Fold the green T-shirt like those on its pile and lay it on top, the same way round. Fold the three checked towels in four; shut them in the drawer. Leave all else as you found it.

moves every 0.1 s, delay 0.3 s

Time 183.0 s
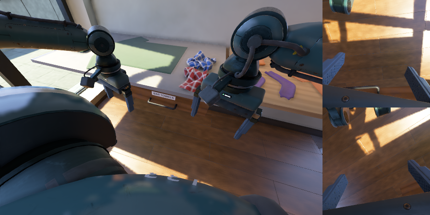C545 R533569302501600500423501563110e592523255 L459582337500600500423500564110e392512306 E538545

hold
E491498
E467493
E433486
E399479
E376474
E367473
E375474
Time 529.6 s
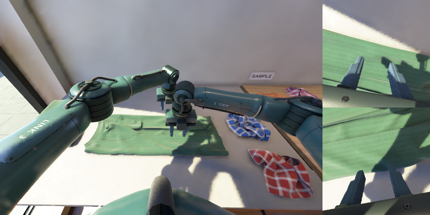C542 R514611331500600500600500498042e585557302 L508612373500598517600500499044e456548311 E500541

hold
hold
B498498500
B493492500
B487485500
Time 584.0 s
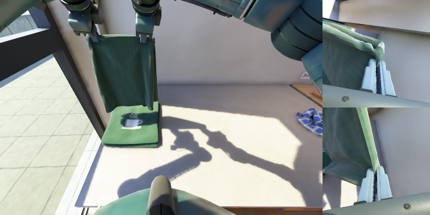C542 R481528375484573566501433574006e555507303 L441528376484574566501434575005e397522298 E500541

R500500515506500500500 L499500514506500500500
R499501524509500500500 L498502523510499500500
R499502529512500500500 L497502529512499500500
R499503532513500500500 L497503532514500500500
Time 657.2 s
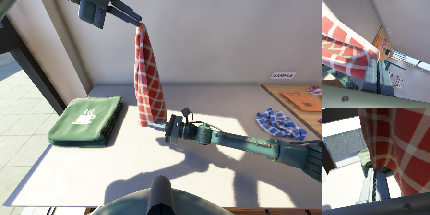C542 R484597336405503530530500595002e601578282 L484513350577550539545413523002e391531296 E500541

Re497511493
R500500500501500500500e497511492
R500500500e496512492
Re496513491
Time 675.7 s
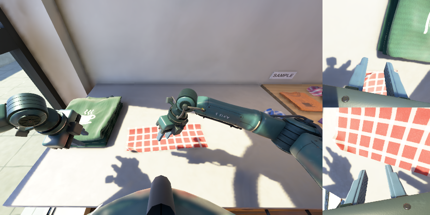C542 R495612328463593501584533543033e585570298 L424600318505596529502471596032e363546254 E500541

R475498504494511506500 L484493497
R478497504495510506500 L487493497499500501500
R483497503497508504500 L490495498499500501500
R489498502498506503500 L493497499
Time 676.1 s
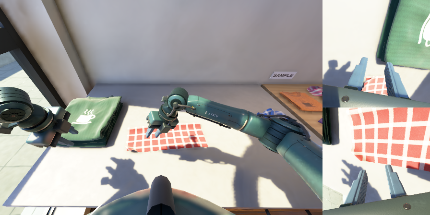C542 R484611330454589500586544525033e578572300 L416596317502596527502473596032e362543249 E500541

R494499501 L496498499
L498499500
L500500500
hold
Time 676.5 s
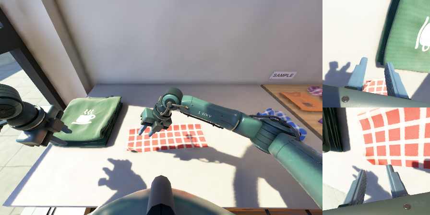C542 R479610331450587501586549515036e575573300 L413595316501597526502474596032e362542247 E500541

L500500500499500500500
L500500500
hold
hold
B499500497
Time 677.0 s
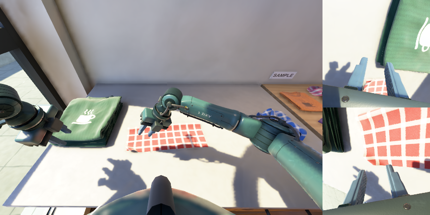C542 R478610331450587501586549516036e575573300 L413595316501597526502474597032e362542246 E500541

B495499487
B490498472
B486497457
B482497445
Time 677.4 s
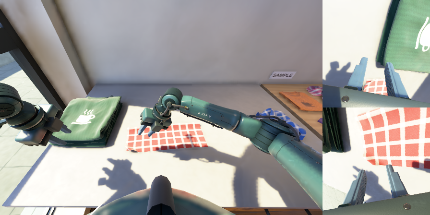C542 R479610331450587501586549516036e575573300 L413595316501597525502475597032e362542246 E500541

B478497435
B475497429
B474497425
B475497426
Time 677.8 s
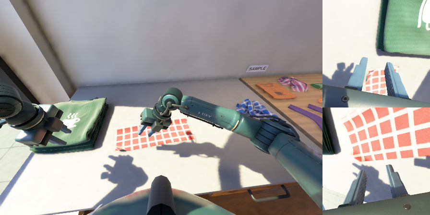C542 R479610331450587501586549516036e575573300 L413595316501597525502475597032e362542246 E500541

B476497428
B478497435
B481498444
B485498456
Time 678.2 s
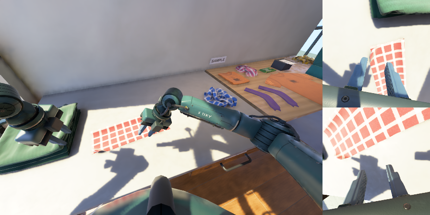C542 R478610331450587501586549516036e575573300 L413595316501597525502475597032e362542247 E500541

B490498470
B495499485
B499500492
B501500486
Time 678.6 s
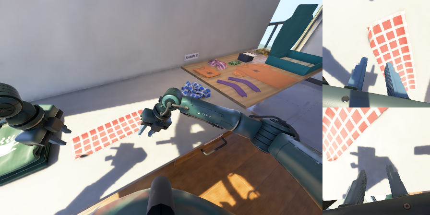C542 R478610331450587501586549516036e575573300 L413595316501597525502475597032e362542247 E500541

B501500472
R501500500 B501500458
B501500446
B501500436
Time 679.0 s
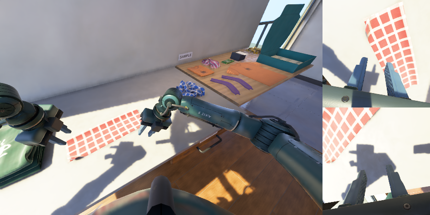C542 R479610331450587501586549516036e575573300 L413595316501597525502475597032e362542247 E500541

B501500429
B501500425
B501500423
B502500422
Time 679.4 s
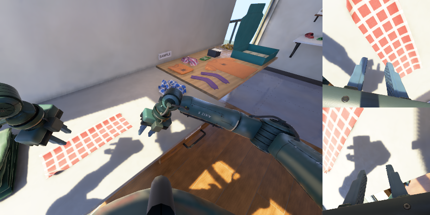C542 R479610331450587501586549516036e575573300 L413595316501597525502475597032e362542247 E500541

B502500426
B502500432
B501500440
B501500450
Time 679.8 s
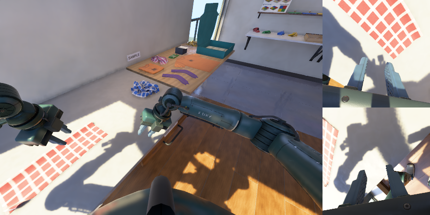C542 R478610331450587501586549516036e575573300 L413595316501597525502475597032e362542247 E500541

B500500462
B500500475
B500500488
B501501490
